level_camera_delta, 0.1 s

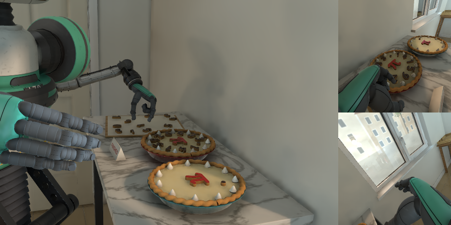R -135 146 446, 63 39 67, 75 -7 -66, 96, tips 15 -12 123, 21 106 124, 4 106 125, -13 107 122, -28 104 102. L -90 365 1246, -14 87 -48, -96 0 27, 29, tips 15 -17 125, 15 -77 125, 6 -44 75, -10 -40 66, -22 -39 59. Base. Camera 473, 1 27 96, 100 -3 0

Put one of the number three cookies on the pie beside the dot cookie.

R500500500 L455511553497522502499t500499500i500500500m500500500r500500500l500500500 B500500500
